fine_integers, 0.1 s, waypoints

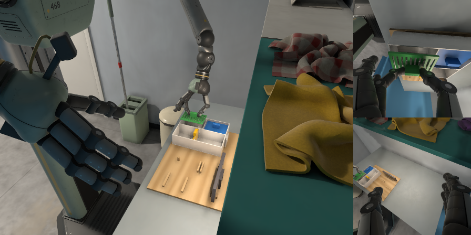R 496 -392 493, 68 36 -64, 52 -85 8, 126, tips 0 -75 145, 23 74 147, 0 74 147, -23 74 147. L 469 210 107, -4 -50 -86, 100 -6 -1, 26, tips 0 23 145, 23 -78 144, 0 -21 146, -23 -79 145. Base. Camera 658 -608 726, -25 75 -61, 95 31 0
49602,-39205,49259,-25889,-7830,-12462,12610,0,-7529,14510,2303,7362,14675,0,7362,14675,-2303,7362,14675,46851,20989,10747,19918,18731,-5528,2601,0,2289,14460,2303,-7822,14430,0,-2082,14642,-2303,-7860,14482,0,0,0

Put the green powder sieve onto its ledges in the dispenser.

49607,-39262,49241,-25888,-7842,-12480,12610,0,-7528,14510,2303,7360,14675,0,7360,14675,-2303,7360,14675,46782,21029,10382,19788,18797,-5621,1192,0,758,13905,2303,-7831,14422,0,118,13693,-2303,-7825,14497,3,-3,-7
